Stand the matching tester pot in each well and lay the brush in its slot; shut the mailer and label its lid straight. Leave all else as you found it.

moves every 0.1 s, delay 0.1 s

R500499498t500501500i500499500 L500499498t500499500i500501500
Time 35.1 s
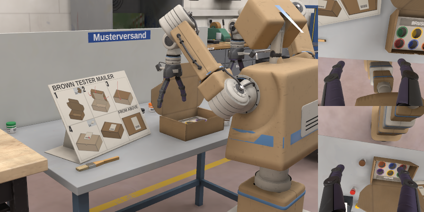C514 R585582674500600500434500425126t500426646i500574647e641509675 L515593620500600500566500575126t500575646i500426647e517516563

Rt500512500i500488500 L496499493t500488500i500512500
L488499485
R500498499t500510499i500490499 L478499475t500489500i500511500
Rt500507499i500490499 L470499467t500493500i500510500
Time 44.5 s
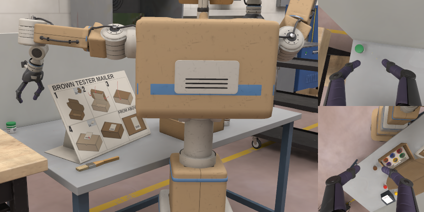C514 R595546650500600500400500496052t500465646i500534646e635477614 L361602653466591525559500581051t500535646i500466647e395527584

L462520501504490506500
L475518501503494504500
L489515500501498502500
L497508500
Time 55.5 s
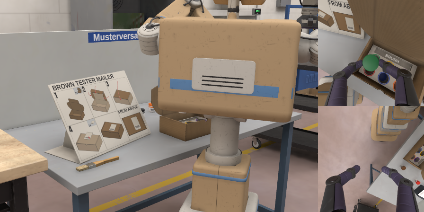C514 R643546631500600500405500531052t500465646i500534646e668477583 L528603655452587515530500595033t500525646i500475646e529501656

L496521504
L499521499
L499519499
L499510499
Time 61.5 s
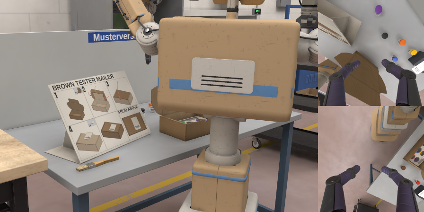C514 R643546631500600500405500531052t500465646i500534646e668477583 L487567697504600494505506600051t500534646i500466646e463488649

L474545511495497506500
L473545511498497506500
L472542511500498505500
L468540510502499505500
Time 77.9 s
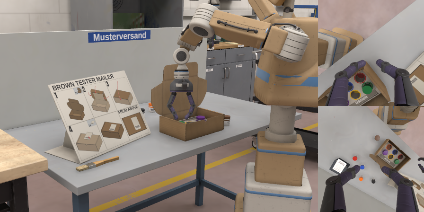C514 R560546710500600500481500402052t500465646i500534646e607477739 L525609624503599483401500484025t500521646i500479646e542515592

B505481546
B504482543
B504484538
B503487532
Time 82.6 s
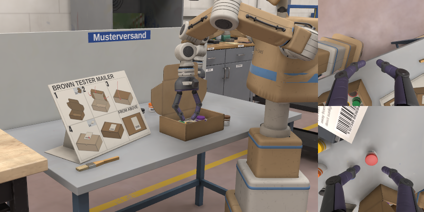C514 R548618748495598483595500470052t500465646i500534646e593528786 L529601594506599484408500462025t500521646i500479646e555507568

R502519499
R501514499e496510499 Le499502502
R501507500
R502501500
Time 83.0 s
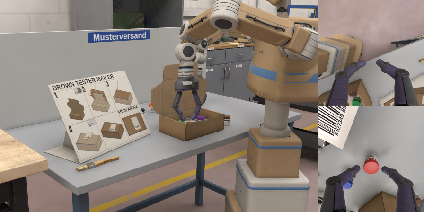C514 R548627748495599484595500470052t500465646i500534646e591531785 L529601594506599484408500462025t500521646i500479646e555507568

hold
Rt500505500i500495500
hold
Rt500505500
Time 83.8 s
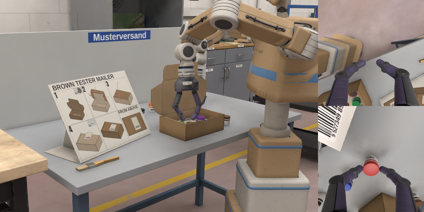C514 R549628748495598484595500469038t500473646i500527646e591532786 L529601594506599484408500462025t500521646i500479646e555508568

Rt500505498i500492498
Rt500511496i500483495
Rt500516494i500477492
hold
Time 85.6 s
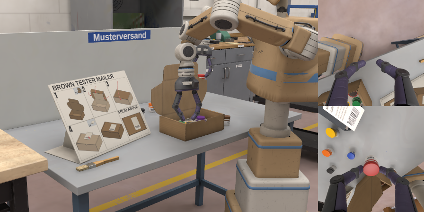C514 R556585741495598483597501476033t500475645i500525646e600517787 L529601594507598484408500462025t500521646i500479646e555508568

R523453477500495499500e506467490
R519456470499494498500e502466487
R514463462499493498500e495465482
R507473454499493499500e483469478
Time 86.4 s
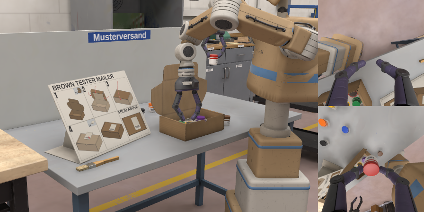C514 R565559710498599484600501493033t500475645i500525646e593488771 L529601594507599484408500462025t500521646i500479646e555508568

R493499442498494500500e469481456
R493499442498495500500e471484452
R492499443498495500500e473489451
R491502445e475495451
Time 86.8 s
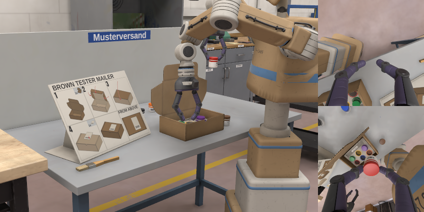C514 R562559686500599484600500501033t500475645i500525646e580479750 L529601594506599484408500462025t500521646i500479646e555508568

R488507447e476500450
R484517453
R480530463
R476539474
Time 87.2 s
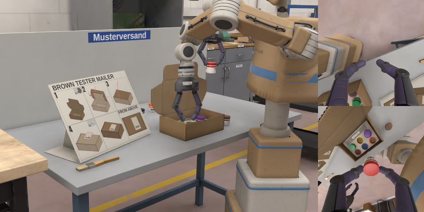C514 R556563664501599484600499504033t500475645i500525646e570478728 L529601594506599484408500462025t500521646i500479646e555507568

R474544482
R474546486
R475546488
R475546488e482532478
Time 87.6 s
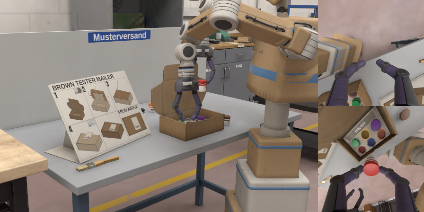C514 R545581654502599483600499504033t500475645i500525646e559490716 L529601594506599484408500462025t500521646i500479646e555507568

R476546488e484533477
R481542491e487532482
R489538495
R496533498
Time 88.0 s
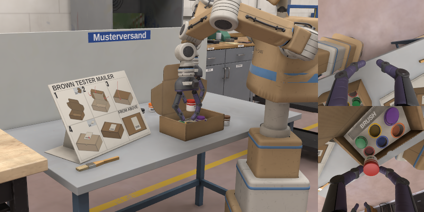C514 R535601649502599483600499504033t500475645i500525646e552503707 L529601594506599484408500462025t500521646i500479646e555507568

R499529500
R501520500
R502508501
hold
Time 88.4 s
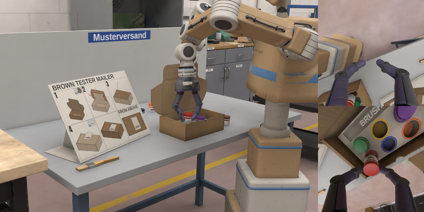C514 R534614649501598483600500504033t500475645i500525646e549512704 L529601594506599484408500462025t500521646i500479646e555508568

hold
hold
hold
R501499502
hold
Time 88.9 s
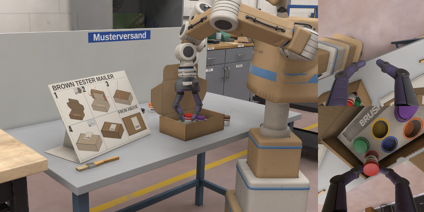C514 R534614649501598482600500504033t500475645i500525646e549513704 L529601594506599484408500462025t500521646i500479646e555508568

hold
R502500501
R502506502
R502513503
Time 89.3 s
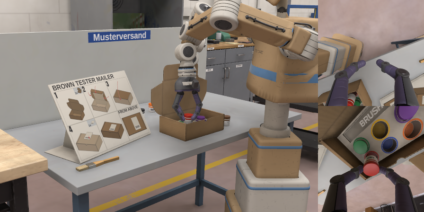C514 R534615649501598482600500504033t500475645i500525646e549513705 L529601594506599484408500462025t500521646i500479646e555508568

R501517502
R501517501
R501516500e497518498
R501514500t500511497i500483495e497517500
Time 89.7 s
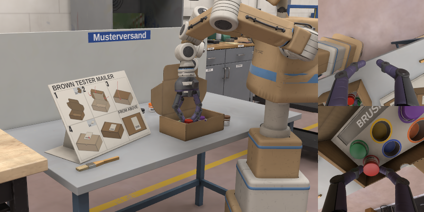C514 R534622650501598483600500504033t500475645i500525646e548518704 L529601594506599484408500462025t500521646i500479646e555508568

R501508501t500504499i500494499e498511501
Rt500499500i500501500
Rt500497500i500503500
Rt500497500i500503500
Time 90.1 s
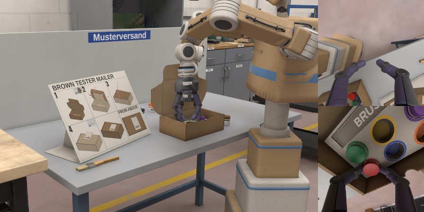C514 R534626650501598482600500504036t500474646i500527646e547523704 L529601594506599484408500462025t500521646i500479646e555507568

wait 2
Rt500499500
Rt500499500i500501500
Rt500499500
R502496500
R502485500
R501472501t500495500i500504500
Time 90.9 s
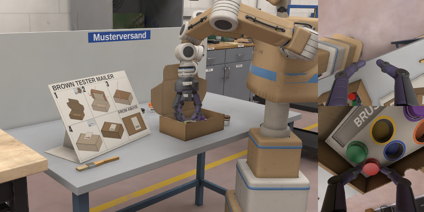C514 R534625650501598483600500504042t500470646i500530646e547522704 L529601594506599484408500462025t500521646i500479646e555507568

R503460502
R506451503499499499500i500504500
R512448507498499498500
R518450511497499497500
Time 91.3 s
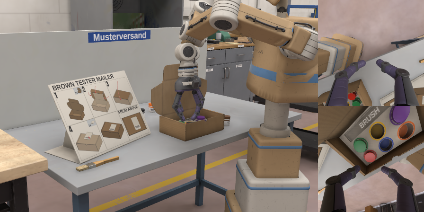C514 R535607651501598481600500504051t500466646i500533646e549511709 L529601594507599484408500462025t500521646i500479646e555507568

R521452513497497497500e512469525
R522451513498496497500e515469523
R523451512499495496500e517471521
R523452512500495496500
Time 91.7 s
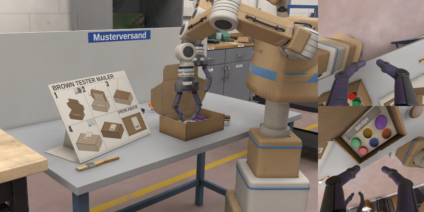C514 R544586656505597478600497509052t500465646i500534646e554497720 L529601594507599484408500462025t500521646i500479646e555507568

R523453513501494496500
R523452516502493496500
R521454521502493497500
R517459528503493498500
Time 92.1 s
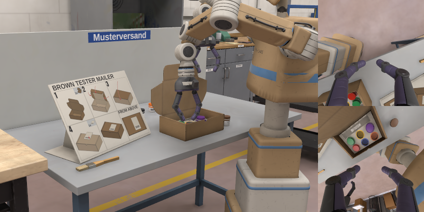C514 R553566663511597479598493517052t500465646i500534646e563485729 L529601594507599484408500462025t500521646i500479646e555507568

R511467538503495499500
R505478545503497500500e524490528
R500488550504499501500e523494528
R496495552504501502500e520499528
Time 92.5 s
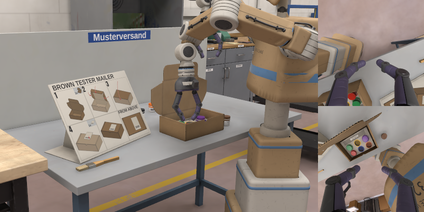C514 R556553680511598484597493523052t500465646i500534646e574479741 L529601594507599484408500462025t500521646i500479646e555508568

R494500553504503502500e518502527
R493502552504504502500e517504525
R493504553504506502500e516507524
R493507551504507501500e513508521
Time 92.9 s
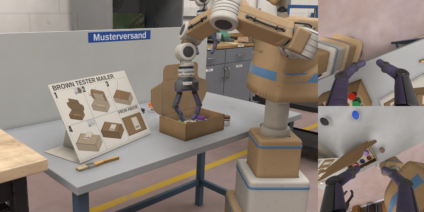C514 R553554703507599487598495518052t500465646i500534646e583480755 L529601594507599484408500462025t500521646i500479646e555508568

R492514549504508500500
R490522544505508500500
R487532536505507499500
R485540526505504498500
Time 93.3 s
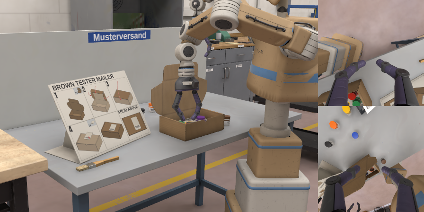C514 R548562723506599491600495506052t500465646i500534646e587485764 L529601594506599484408500462025t500521646i500479646e555508568

R483546518504502498500
R481548512504500499500
R480548510504497501500
R479547510503495502500e474528496
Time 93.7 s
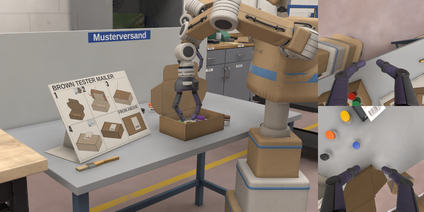C514 R540582731509599496599491504052t500465646i500534646e577494765 L529601594506599484408500462025t500521646i500479646e555508568

R478545509502493504500e476533498
R477546509502491505500e479536500
R478541509501491506500e484534501
R481537508501492507500e489532502
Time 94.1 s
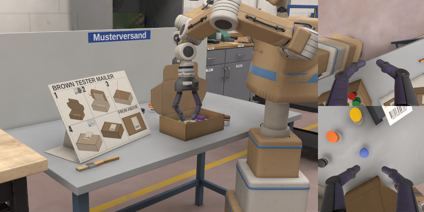C514 R530602735506600499599494515052t500465646i500534646e567507764 L529601595506599484408500462025t500521646i500479646e555507568

R488530505501494505500e491527500
R495521502e494517499
R499511500e496508498
hold
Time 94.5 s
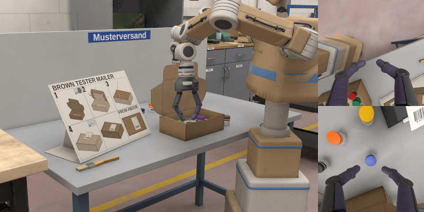C514 R524614737501600500598499522052t500465646i500534646e564517764 L529601594506599484408500462025t500521646i500479646e555507568

hold
R501499499
R501500499
R501508499
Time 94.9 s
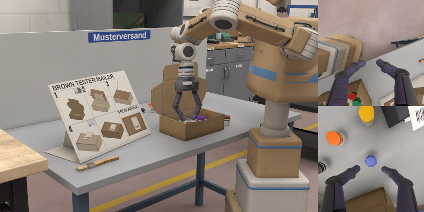C514 R524614737500600500598500522052t500465646i500534646e564518764 L529601594506599484408500462025t500521646i500479646e555507568

R501517499e496517500
R501521498
R502522499
R502518499500500501500
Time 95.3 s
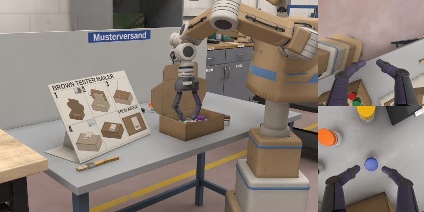C514 R524623737501600500598499522052t500465646i500534646e562524764 L529601595506599484408500462025t500521646i500479646e555508568

R501515499
R501508499
hold
hold
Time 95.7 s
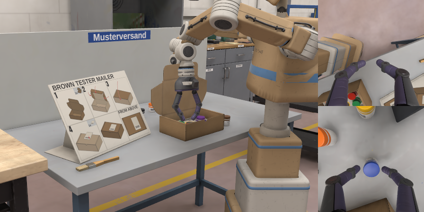C514 R524628737500600500598500522052t500465646i500534646e561528763 L529601594506599484408500462025t500521646i500479646e555507568

Rt500504500i500495500
hold
Rt500504500
Rt500504500i500495500
Rt500504500i500495500
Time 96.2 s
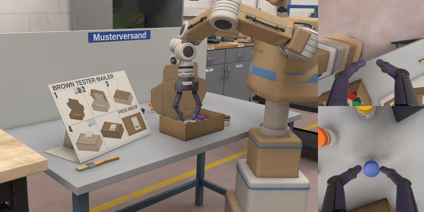C514 R524628737500600500598500522043t500469646i500530646e561528763 L529601594506599484408500462025t500521646i500479646e555507568

Rt500504500
Rt500504500i500496500
Rt500501500
Rt500507498i500488497
Rt500513496i500480493
Rt500515495i500478492
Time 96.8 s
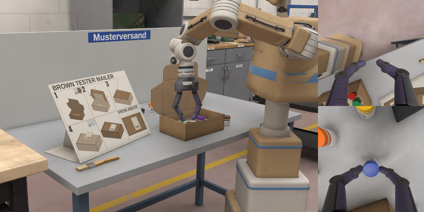C514 R524628737500600500598500522036t500473646i500526647e561528763 L529601594506599484408500462025t500521646i500479646e555507568

Rt500516495i500478492
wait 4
R501498498
hold
hold
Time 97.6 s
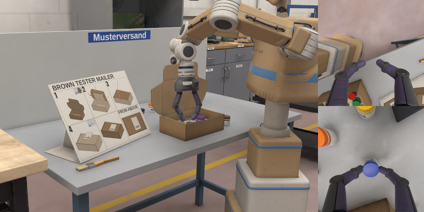C514 R524628737500600500598500522033t500474645i500524646e561528763 L529601594506599484408500462025t500521646i500479646e555507568

hold
R502485499
R502470499
R501457499
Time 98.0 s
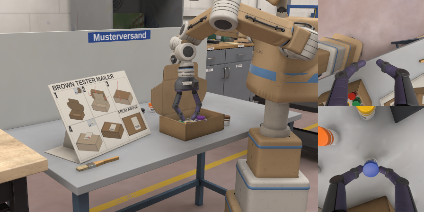C514 R524624737500600500598500522033t500474645i500524646e562526764 L529601595507599484408500462025t500521646i500479646e555508568

R502449499
R506445500500499499500
R511446501500498498500e511471502
R519450503500497497500e515466501
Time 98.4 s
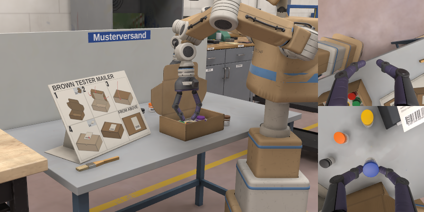C514 R526603737500600499597500523033t500474645i500524646e566516766 L529601594507599484408500462025t500521646i500479646e555507568

R525452504500497496500e519464501
R529451502500497496500e521464499
R529453499501497496500e520466496
R527453495503498497500e519464490
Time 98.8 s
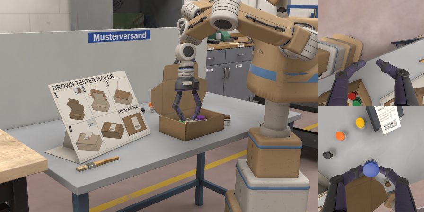C514 R536582739503600500596497527033t500474645i500524646e576501768 L529601594507599484408500462025t500521646i500479646e555508568

R526453491504499498500e519462484
R526454482505501499500e517463479
R525459474505502499500e511469476
R522469463504503498500e502475473
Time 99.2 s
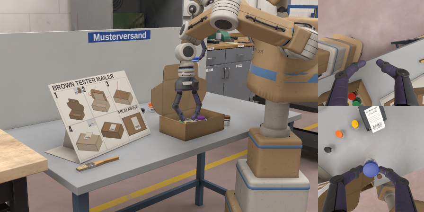C514 R547563734504600506596495527033t500474645i500524646e586486764 L529601594507598484408500462025t500521646i500479646e555508568

R519479455502504498500e494481472
R517488450499504497500e490488474
R517494448497503496500e487493477
R518497448495503496500e486497481
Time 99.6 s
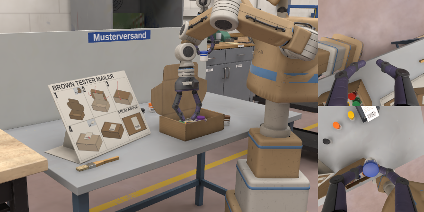C514 R555555715507599508597492522033t500474645i500524646e586477753 L529602594507599484408500462025t500521646i500479646e555508568

R519498448493502496500e484501484
R519501449493501496500e479506485
R517506449493501496500e476508482
R511515450494500497500e473510476
